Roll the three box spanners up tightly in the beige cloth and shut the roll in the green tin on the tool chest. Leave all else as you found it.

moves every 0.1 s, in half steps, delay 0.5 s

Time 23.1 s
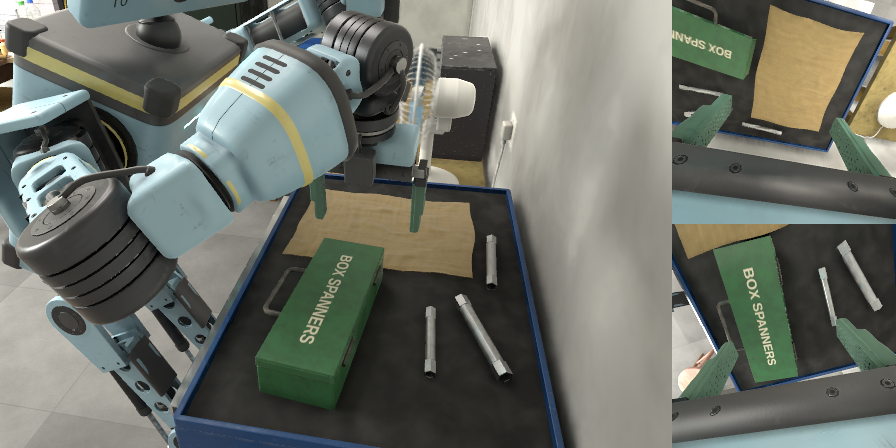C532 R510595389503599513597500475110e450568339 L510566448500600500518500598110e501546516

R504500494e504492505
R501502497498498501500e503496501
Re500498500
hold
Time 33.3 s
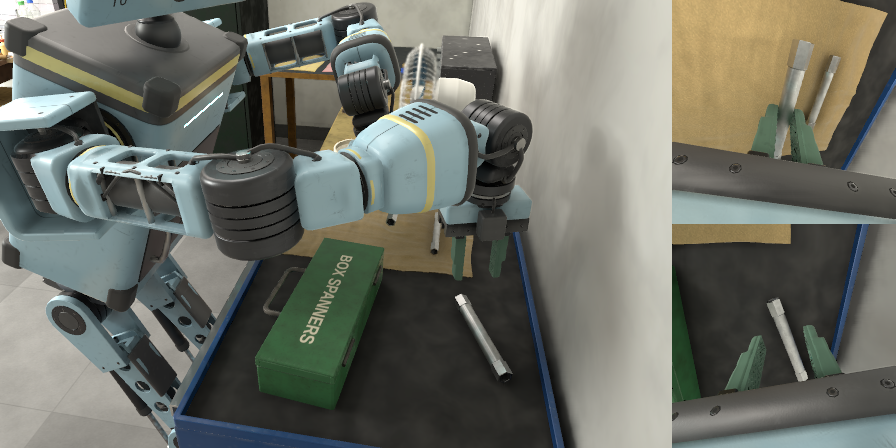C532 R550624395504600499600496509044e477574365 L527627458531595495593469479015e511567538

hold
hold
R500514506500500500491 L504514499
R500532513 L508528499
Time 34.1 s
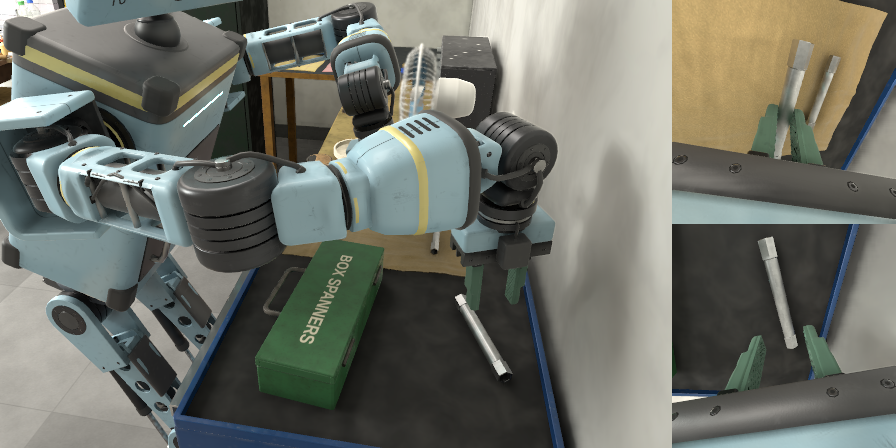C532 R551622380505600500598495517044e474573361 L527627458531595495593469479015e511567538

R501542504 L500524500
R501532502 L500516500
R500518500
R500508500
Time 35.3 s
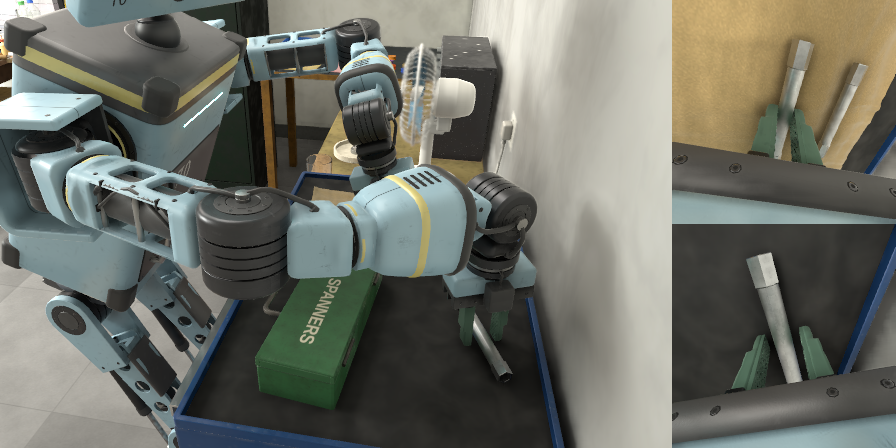C532 R551643385505600499598495517035e476583362 L529640458530595495593470479015e512575536

R500490500 L500490500e498486501
R500474500 L501472502501500502519
R499448509499502498500 L505452509501500502500
R494438524500504500500 L509444524501500504500
R489452551500508500500 L521454550502500510500
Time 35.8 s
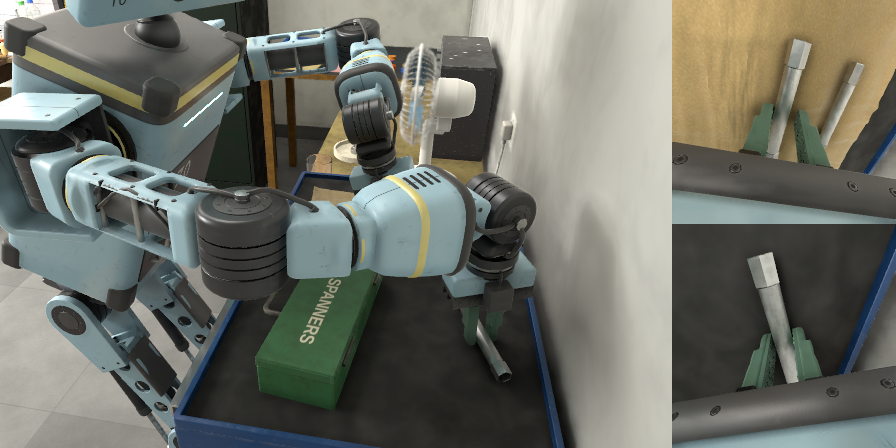C532 R551643385505600499598495517021e476583362 L529639458530595495593469479025e512574536

R484478577500512500500e511482517 L532470574503500518500
R483492596500516500500e516486526 L542478589504500522500
R480494606500516500500e522490537 L542476595504500522500
R478494606500516500500e522492541 L540476596506500521500
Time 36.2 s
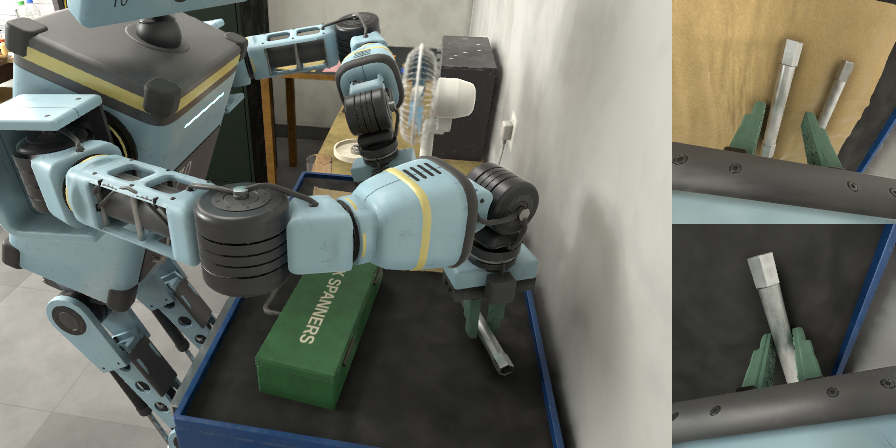C532 R551638386505600499599495516021e475581362 L529634458529596495593471479044e511571537

R477496609503518501500e524492547 L539476592506500521500
R479498608503518501500 L530484570504500518500
R479498608500516500500 L522490547502500512500
R480494606500516500500 L511494524
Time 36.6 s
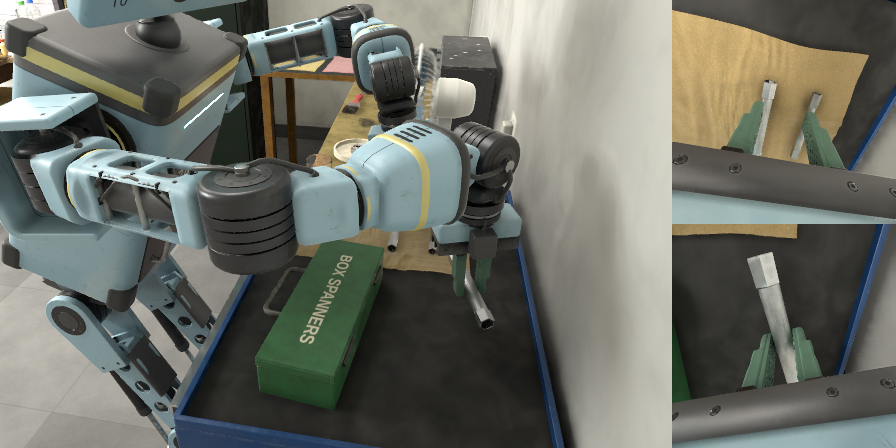C532 R548632401505600498600495507021e477576365 L536626473518598497596482478044e509569550

R477496605500516500500
R478498596500516500500e519492568 L500500500
R484498583502514499500e514490561
R491498555502508499500
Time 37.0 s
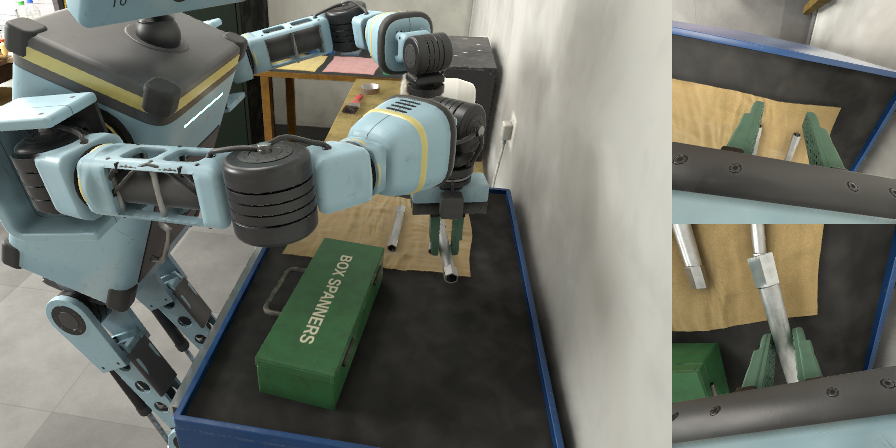C532 R543631425505600498600495494021e482575376 L544621492502600500597498478044e506569560

R495498527500504500500
R499498509
hold
hold
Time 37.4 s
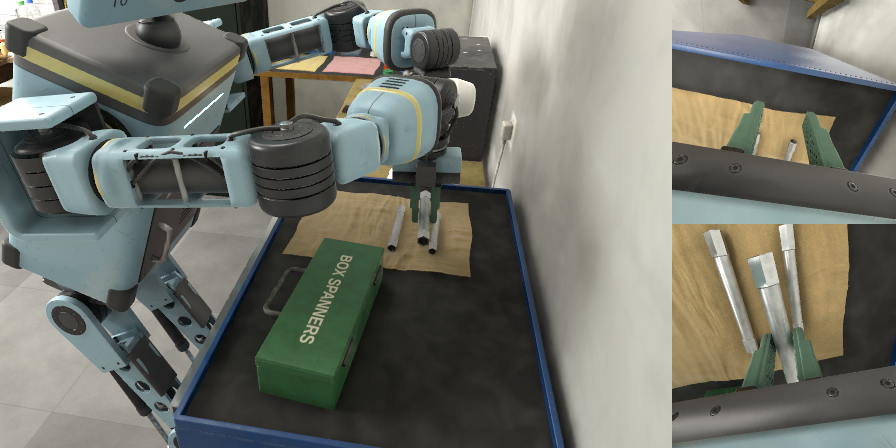C532 R538630448505600497598495482021e487574390 L545620495500600500597500478044e506569561

R499514498
R501530497501500502500
R504538499
R504538499
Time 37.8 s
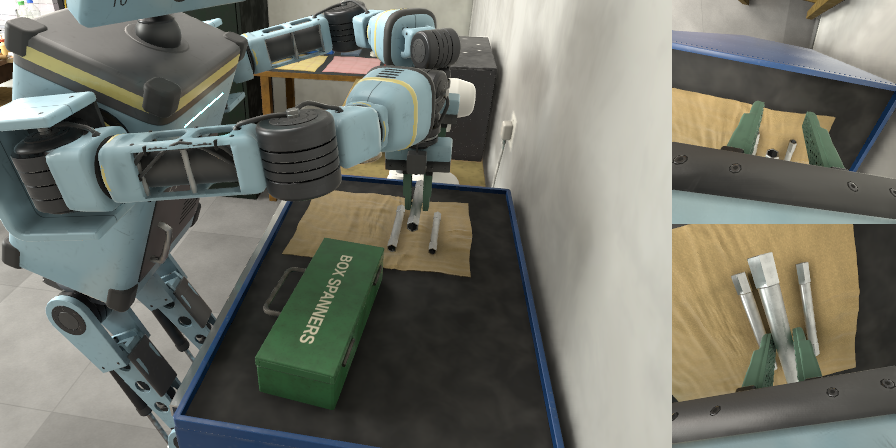C532 R537630456505600497597495478021e488573396 L545620495500600500597500478044e506569561

R502538499
R500534500
R500524500
R500516500502500499510
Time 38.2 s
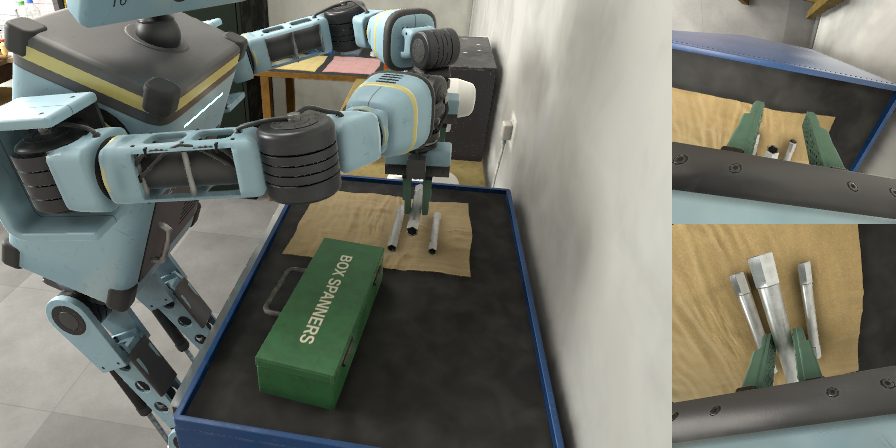C532 R537633456504600497597495478021e488575396 L545620495500600500597500478044e506569561

R500508500502500499507
R500504500500500500500
hold
hold
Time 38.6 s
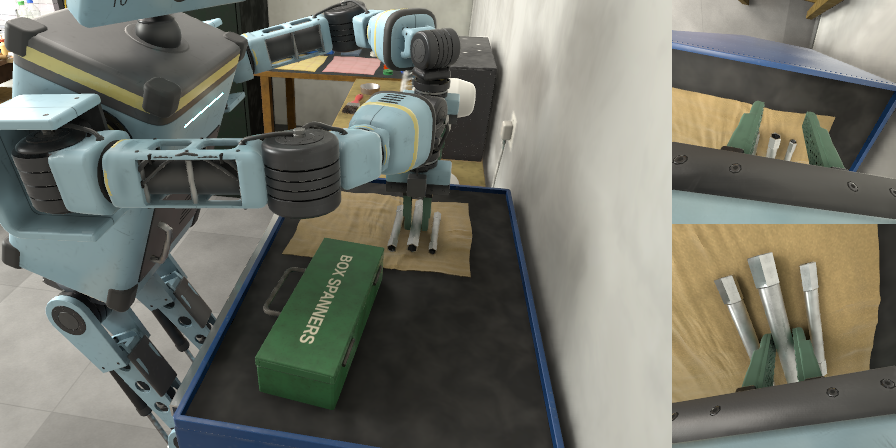C532 R538641455504600497597495478021e489580396 L545620495500600500597500478044e506569561

hold
R498490501
R500474500500500500503 L502500499500500500487
R507458491e497470497 L509504490
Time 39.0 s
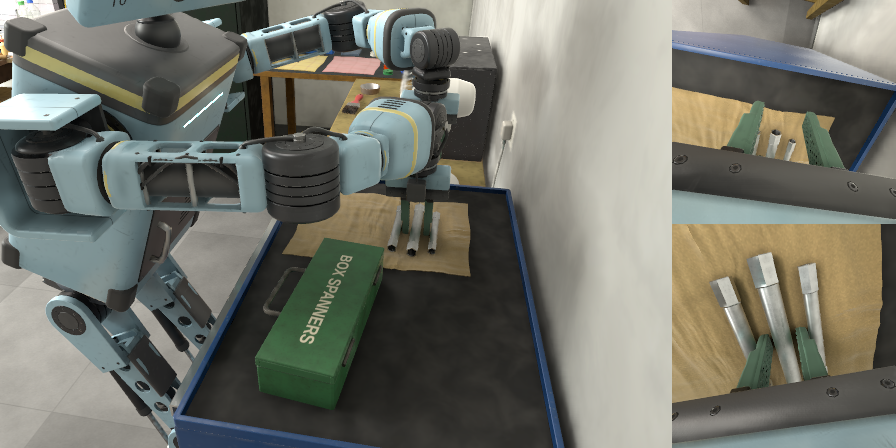C532 R538643455504600498597495478028e489581396 L545620495500600500597500478044e506569561

R517454477 L521512475
R536470453501500502500 L538522454
R551492432501500504500 L555532435
R562500419502500506500 L565536422e523516395
R564502419 L565536422500500500500e516518387
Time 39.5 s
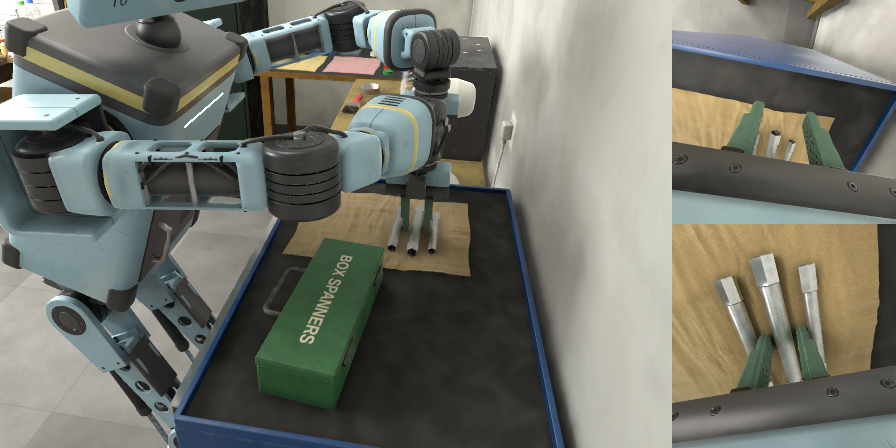C532 R538640456504600498597495478031e489580396 L545620495500600500597500478040e506569561

R550508434501500504500 L553534435
R536516453 L540536453
R521528475 L524540474
R509534490 L509540490
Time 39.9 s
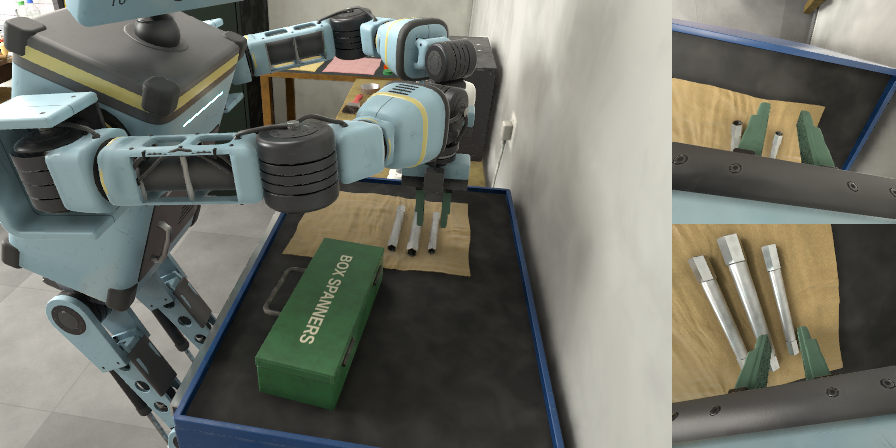C532 R545634446503600498597497478031e488577393 L553625486500600500597500478031e510572549

R502526499 L504528499
R501510502 L500512500
hold
L500500500
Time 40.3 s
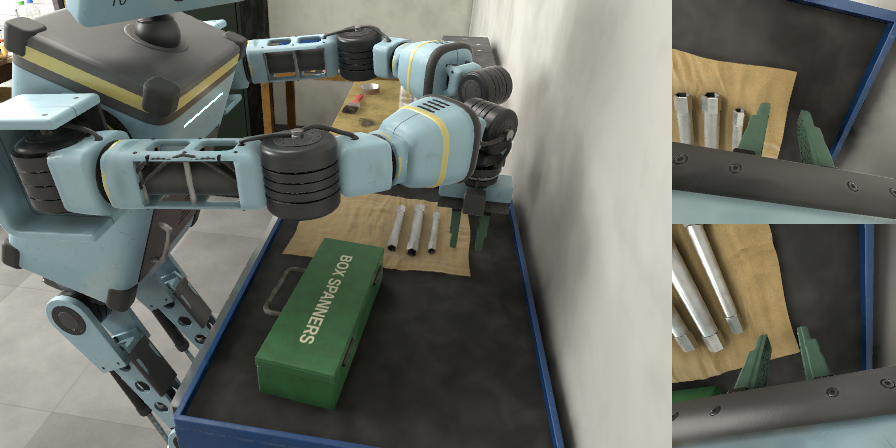C532 R556636431499600500597500478031e489580395 L565633471499600500597501478031e512577528

hold
hold
R498502501 L498502501
R494510500502500499500 L493508503
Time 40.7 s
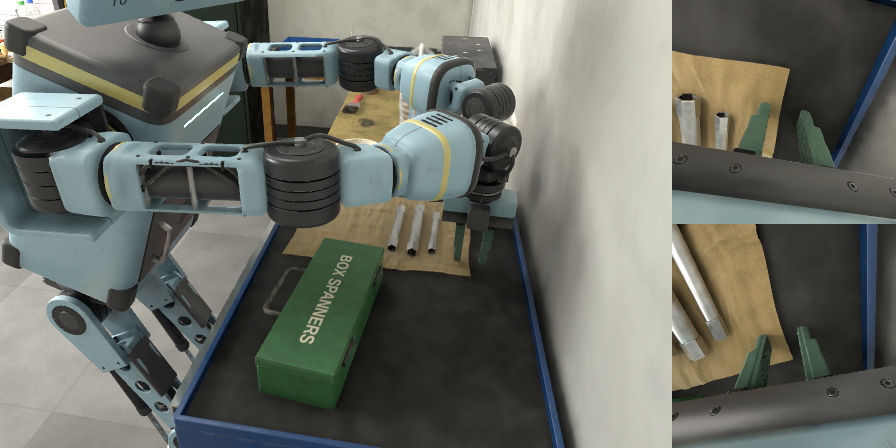C532 R557641430500600499597500478031e489583395 L566639470500600500598500478031e512581525

R492518501 L488516502
R494516500 L488518502
R498512501 L493514503
L496512501
R498510501
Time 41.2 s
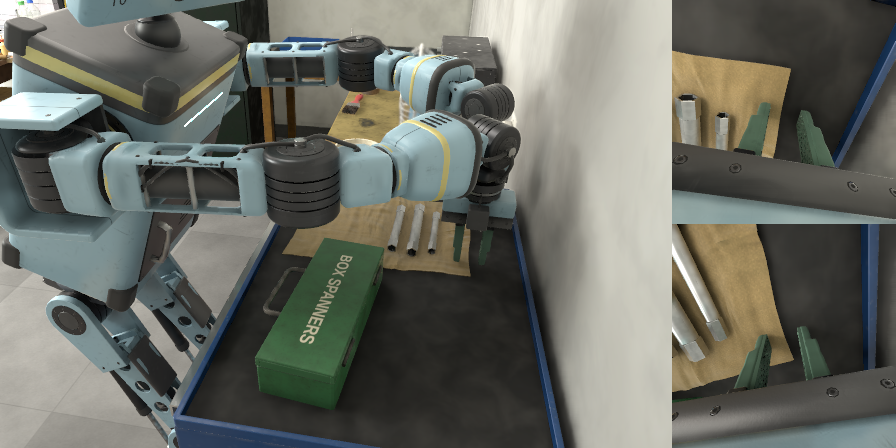C532 R557641430500600499597500478031e489583395 L566639470500600500598500478031e512581526

R500508500 L498510501
R500508500501500502469 L498508501500500500469
hold
R502506499
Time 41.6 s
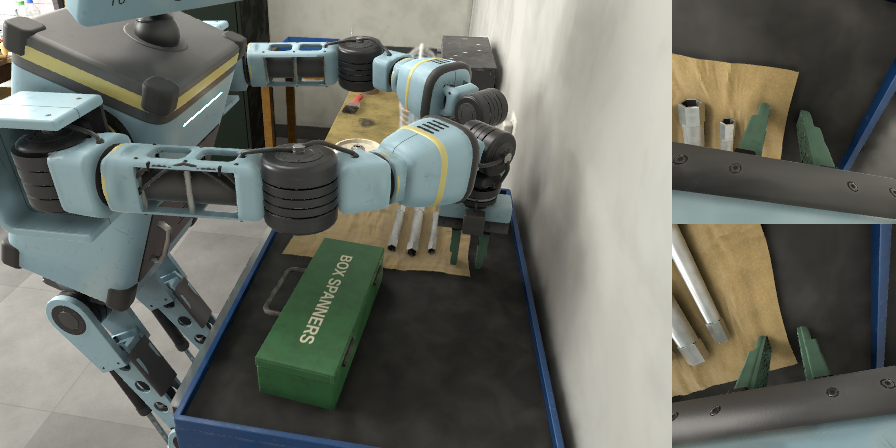C532 R556643430501600500597499478031e488584393 L564641471500600500598500478031e513582528

hold
L504506500
hold
hold
hold
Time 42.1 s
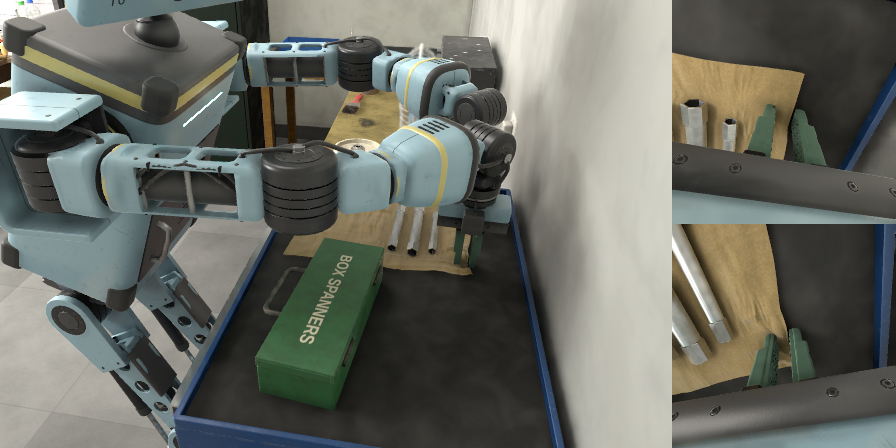C532 R555643431499600501597501478007e488584393 L563641471500600500598500478013e513582529

R499498498 L499498503
R493486498499500498500 L495486504
R484468502 L489468504502502499500
R472456504 L479456506
R458462507 L465462509
R450474510 L454474513
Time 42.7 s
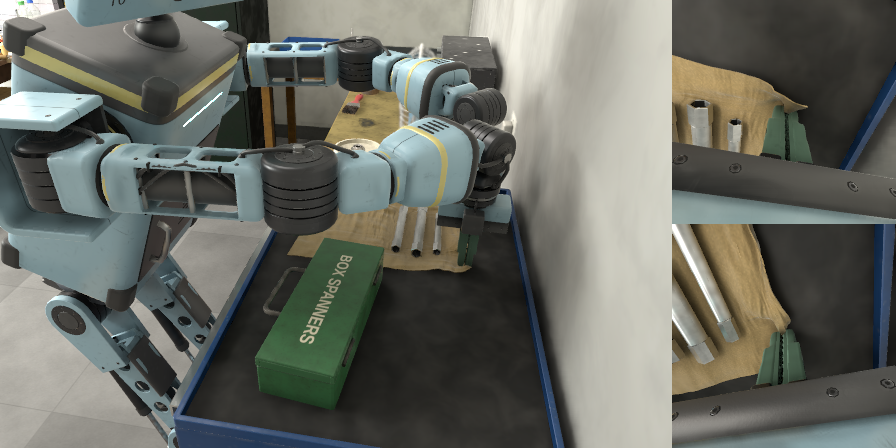C532 R555643431500600500597500478002e488584393 L563641471500600499598500478002e513582529

R444486510 L446486516
R442496511e487488464 L444498515e496488542
R445506512 L444508515
R447512511 L448512515
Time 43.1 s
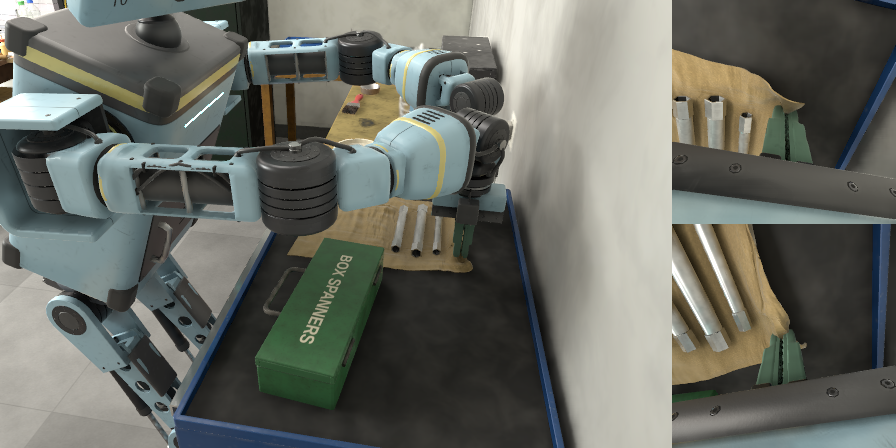C532 R552637431501600500597499478002e487581389 L561635471501600500597499477002e513578532

R448518511 L452518514
R452518509 L456518512
R462514506 L465514509
R472510504 L479508506501500502516
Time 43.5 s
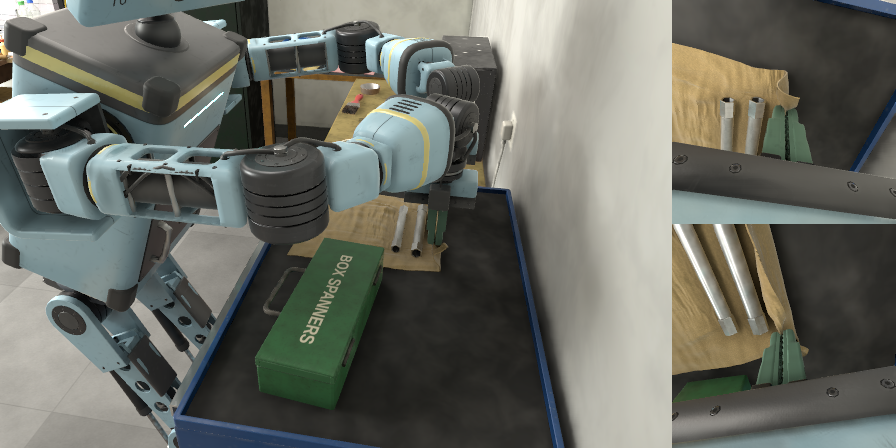C532 R540633434501600501597499478002e485578380 L549632474501600500597499477002e512575541

R485506501498500501500 L491506503
R496504500
hold
hold
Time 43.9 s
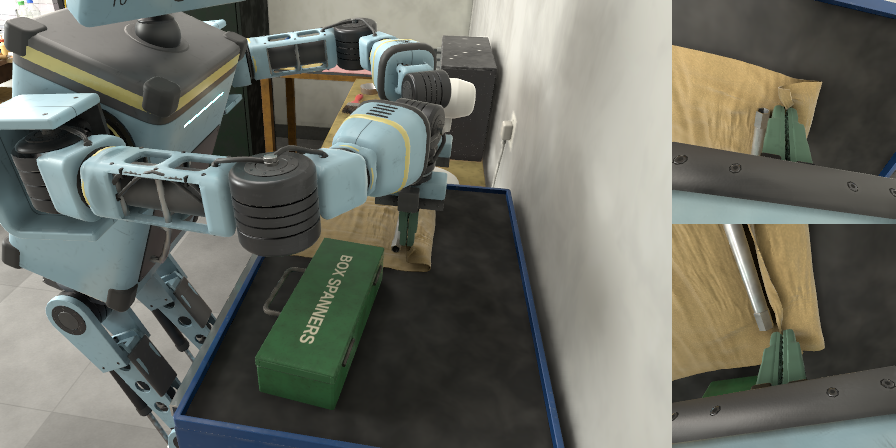C532 R529636436501600501597499478002e482579375 L539634477501600500597499477002e511576548

hold
R500502500
hold
R501502502500500500516 L497500499
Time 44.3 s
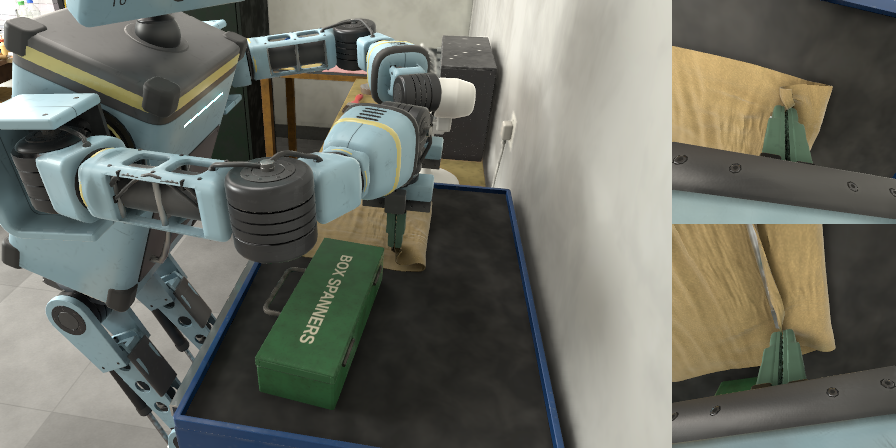C532 R525637437501600500597499478002e482579373 L536635477500600500597500477002e510577550

L488500502
R498500501 L472500506500500500513e497492510
R486500503 L451500512e494490524
R472500506500500500513 L429502516e492494531
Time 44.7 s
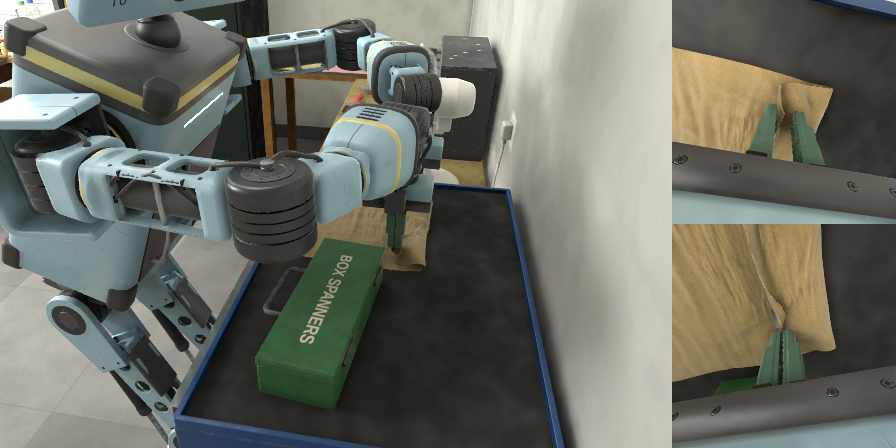C532 R525637437501600500597499478002e482579373 L536636478500600500597500477018e510577550

R451502512e493494486 L416506521e491498533
R433502516e490490485 L410506521e490498531
R419506517 L402508524e490502531
R411508518 L400510523e492500524
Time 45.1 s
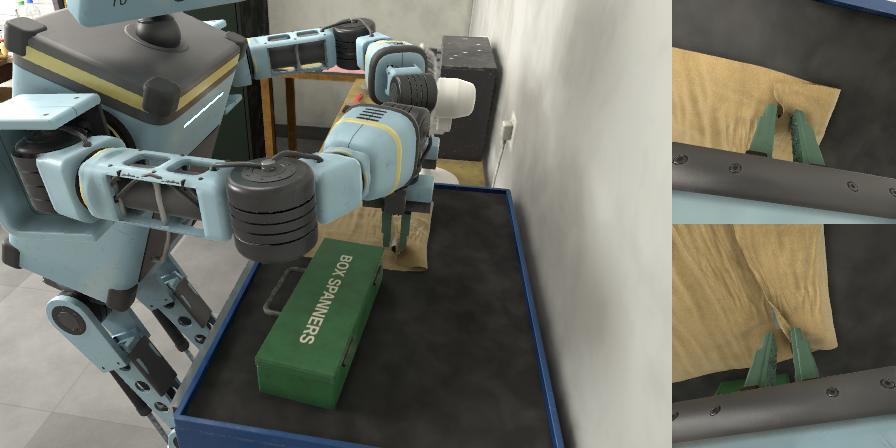C532 R525638437501600500597499478018e482580373 L533636478500600501597500477018e510576551

R405512520 L406512522e494500519
R402512524 L418508520e496498512
R408512522 L443506513
R419510517 L470502507
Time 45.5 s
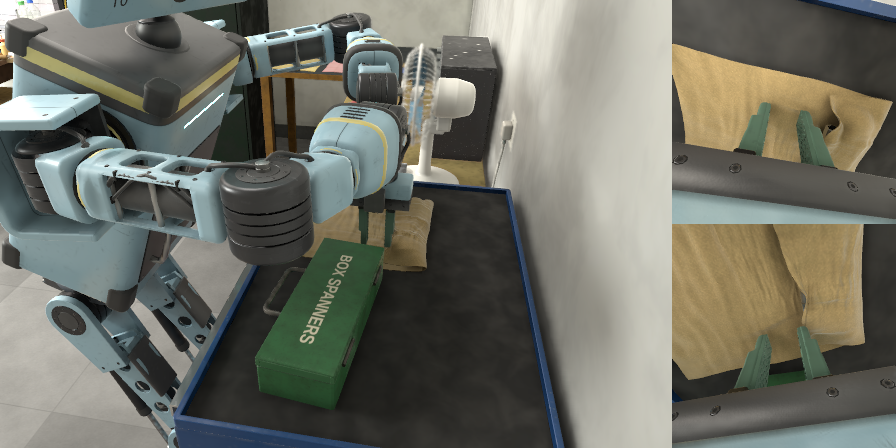C532 R515638440501600500597499478031e481578371 L515637482501600501597500477031e508575558

R447508511 L490502502
R475504507
R493500503
R498500501 L500500500
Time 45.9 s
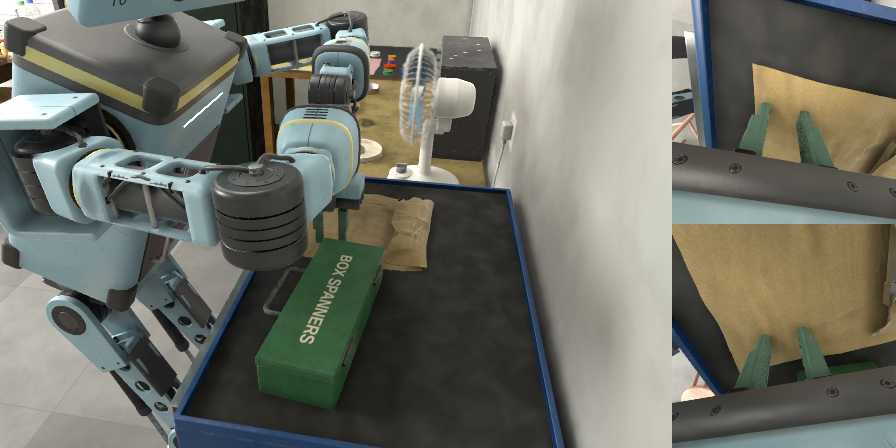C532 R494640444501600500597499478031e479579369 L495639487501600501597499477031e507575562

hold
hold
R502502499 L500502500
R504508500 L499510498498498501500
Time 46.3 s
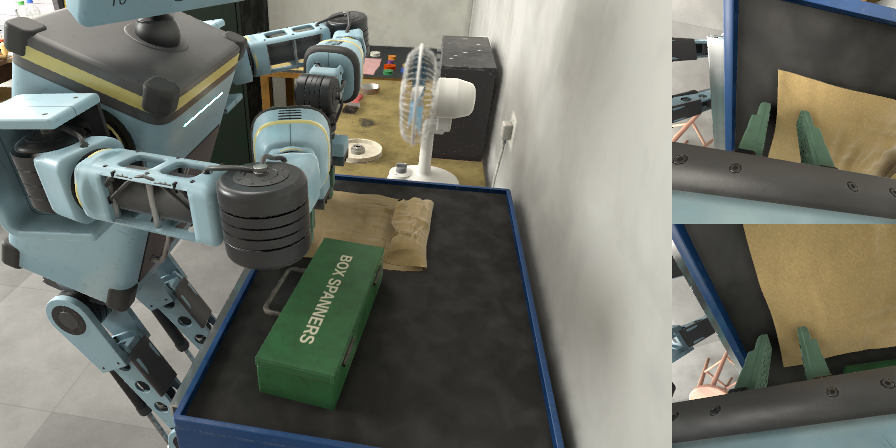C532 R482641447501600500597499478031e480579370 L491639488500600501597500477031e507575562

R505514502 L499516496
R503514501 L497514499
R502510499 L498510501
R502510499501498502500 L500508500
R500508500
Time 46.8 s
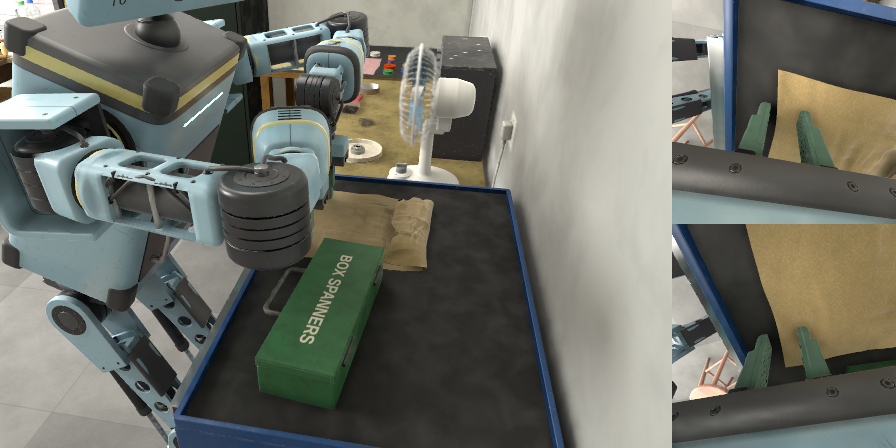C532 R482642447500600500597500478031e480580370 L491639488500600501597500477031e507575562

R500506500
R502504499501500502469 L500506500501500502469
hold
L498504501
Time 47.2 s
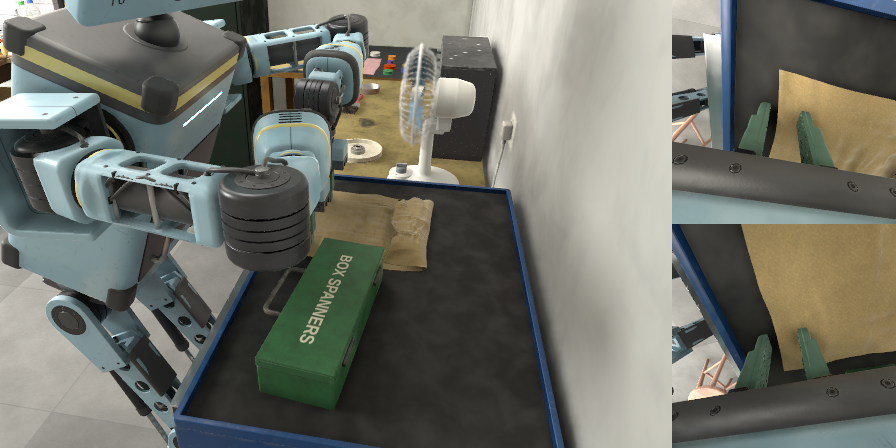C532 R482643447501600500598499478030e480580370 L491641487501600500598499478031e507577562

hold
hold
hold
hold
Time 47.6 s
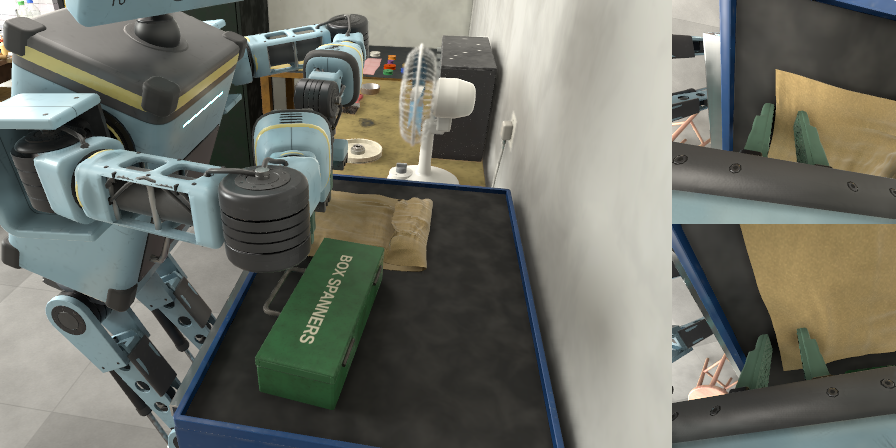C532 R483643447500600500598500478022e480581370 L491641487501600500598499478017e507577562

hold
R504492499 L506492500
R512474498498500501500 L516476498
R530446493 L534450494
R543428490 L550430490
R561430486501500502500 L565430484
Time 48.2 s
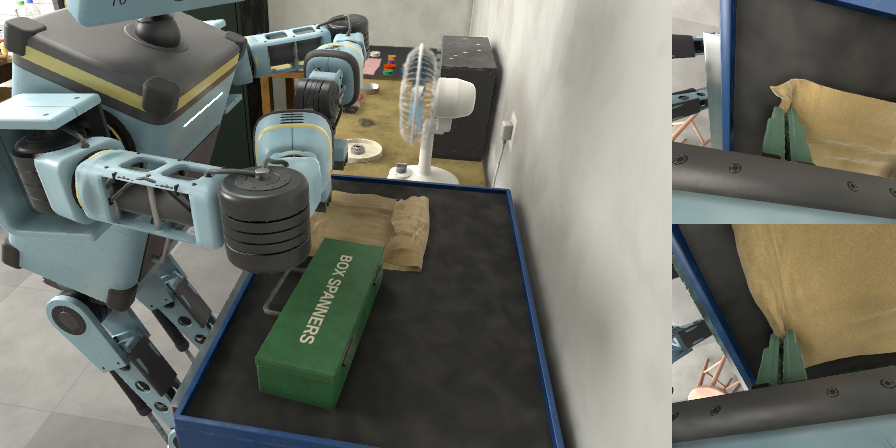C532 R483643447500600501598500478002e480581370 L491641487500600500598500478002e507577562

R577440482 L578440481
R589452480 L590454479e504480477
R596460477e502480512 L599462478e507482472
R596468477 L599468478e508488465
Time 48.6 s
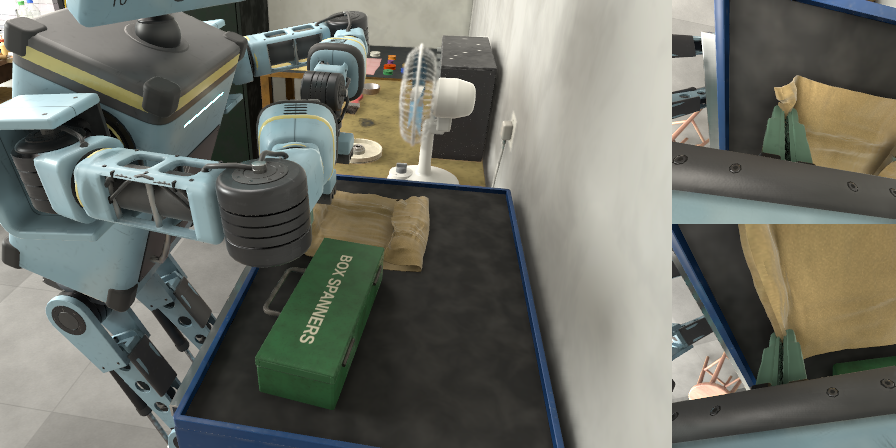C532 R486637446500600500598500478002e480577370 L495636487500600500598500478002e506574563

R599472478 L600472477
R600490477 L600490477
R600510477 L600510476
R600526477 L598526476502500499500
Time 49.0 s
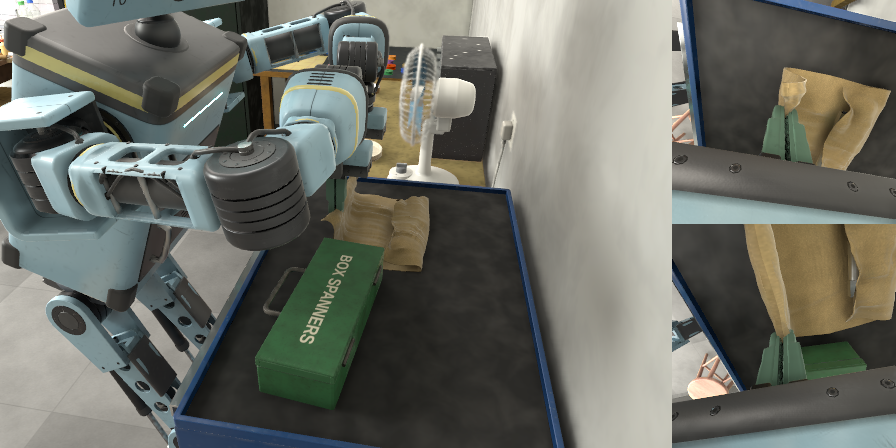C532 R502623443499600500598501478002e479572370 L511622483499600500598501478002e506568560

R599536478e522518547 L599536478e512518436
R587542480e521518550 L589542480
R575546485e518524549 L577546482
R560552488e517528545 L563550487
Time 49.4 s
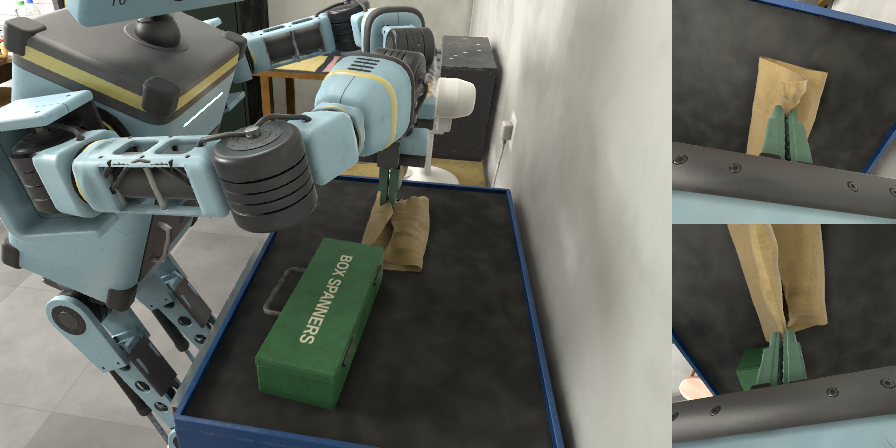C532 R524618438499600500598501478002e481570375 L533616478499600500598501478002e509568551

R547560489 L552558489
R538548492 L541548491
R526538495 L530540493
R512520498 L518524496
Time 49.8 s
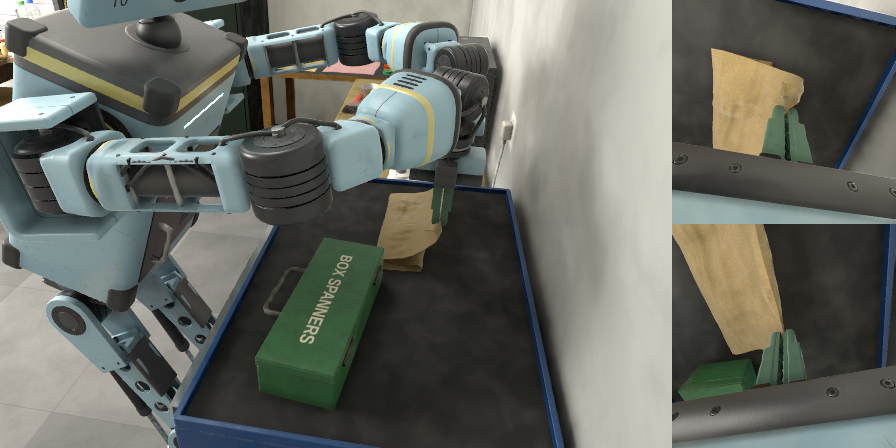C532 R545624433499600500598501478002e486574385 L554623473498600500597502478002e512572537

R504506499500502500520 L506510498499500498520
R500502500
hold
L502500499
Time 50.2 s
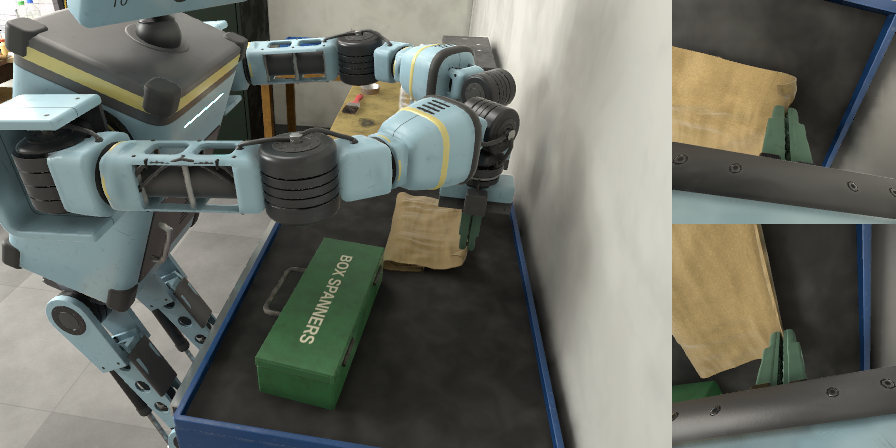C532 R556635430500600500598500478002e488580394 L566634471499600500598501478002e512579526

hold
hold
hold
R514492497500498500500 L507490497
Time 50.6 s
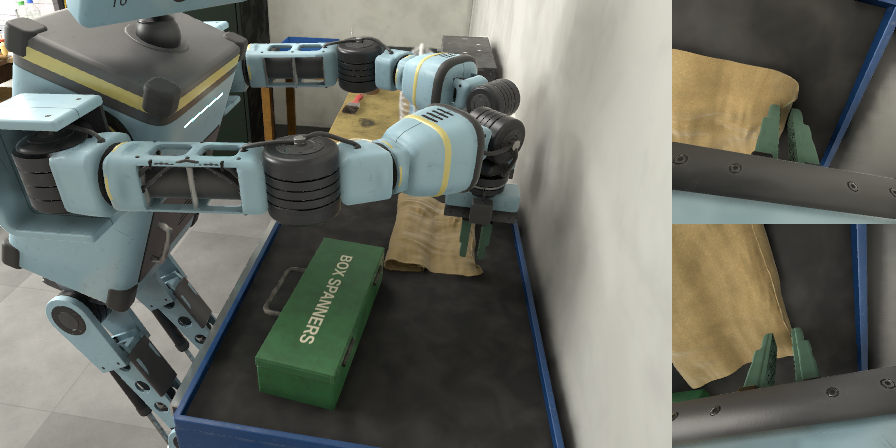C532 R558638430500600500597500477022e489582396 L568637470500600500598500478018e512581523

R526480495 L515476494502500499540
R520460497 L506466493501496502540
R506442498 L485464495499486503540
R488428496 L455470487496466506540
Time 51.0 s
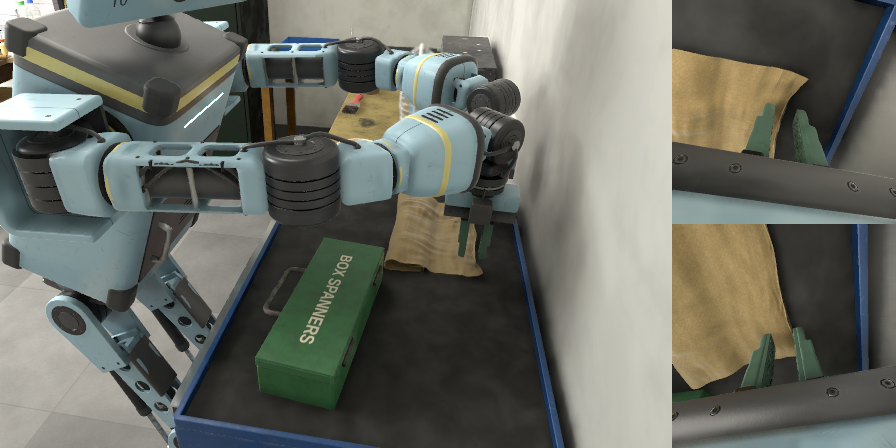C532 R558638430500600500597500477022e489582396 L568637470500600500598500478022e512581523

R474430493 L428478480493448511540e503482548
R456452484 L420482474492440514536
R441480479500502500500e476482407 L423484476492442514500
R429496475e473490404 L420486474490440514500
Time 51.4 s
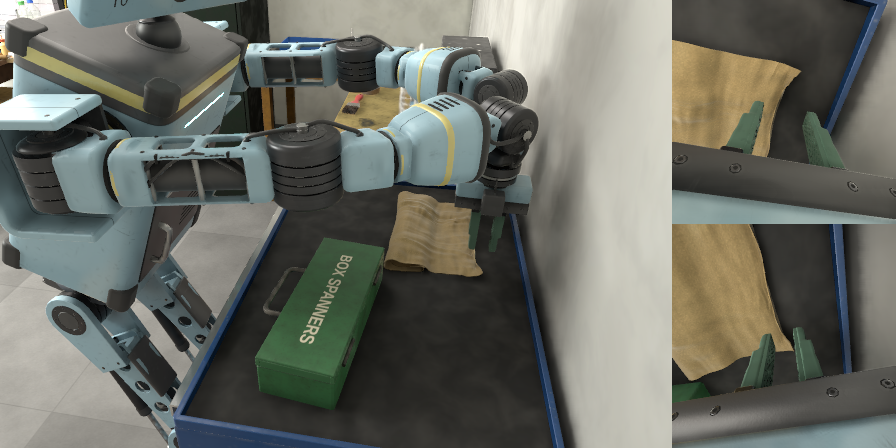C532 R561632429499600500598501478022e489580402 L569631469499600500598501480052e512579519

R415498472500502500500e465496400 L410480472489432517500
R403500470500502500500e457498401 L401476469489426517500
R399500469501504502500e451496409 L398476468489424517500
R396502468 L399478465488422519500
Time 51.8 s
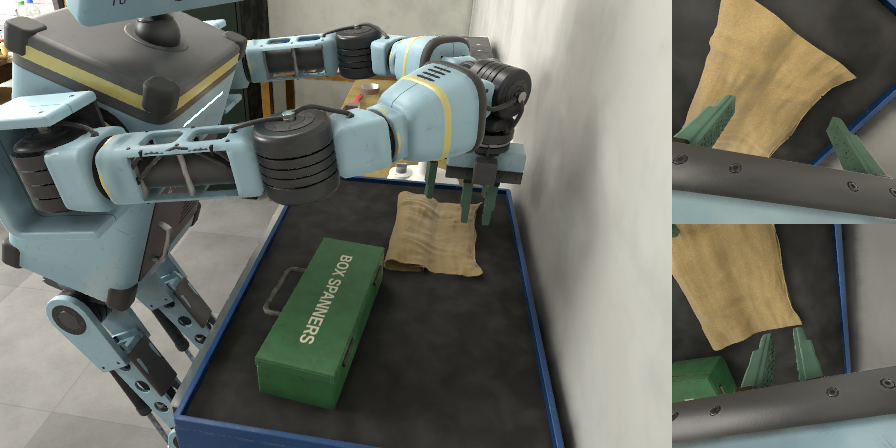C532 R554619427500600500598500478022e488573393 L555626464493600494598508518109e512575528

R396506466501502502500 L406484465490422525500e495488527
R394504467 L416490463490420531500e496488518
R394502467501504502500 L438504461491420544500e500508511
R396502466 L459516458489422555500e504530505
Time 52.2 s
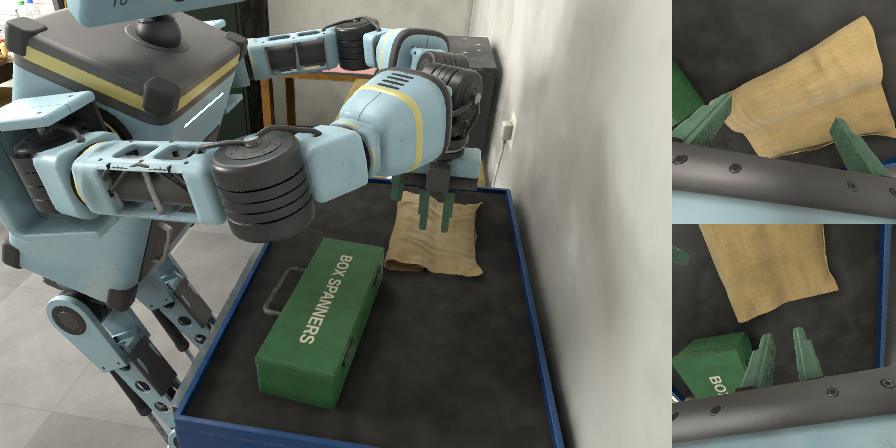C532 R535619421501600499597499476022e480572372 L535622458488598481575521563110e512574538

R396502468501502502500 L475526456488424564500e505546507
R396504468501502502500 L481530456487424569500
R403502470 L485526454487424569500
R418504475499502503500 L485526454488426566500
